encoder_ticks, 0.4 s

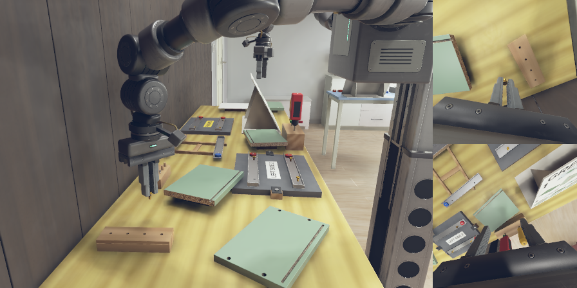R joints 130 59 -126 138 -75 12 -1, 366 -373 290, 0 0 -100, -25 -97 0, 64. L joints 87 39 -113 72 -66 5 89, 586 390 99, 1 0 -100, 59 81 1, 10. Torso joints 795. Base. Camera 335 979 396, 16 -94 -30, -99 -17 0
3527,2721,615,3620,1191,2189,2037,64,3044,2488,765,2871,1300,2102,3062,10,795,0,0,2048

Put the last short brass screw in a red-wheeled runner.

3526,2721,615,3619,1190,2189,2036,64,3061,2489,746,3075,1308,2037,2872,7,795,0,0,2048
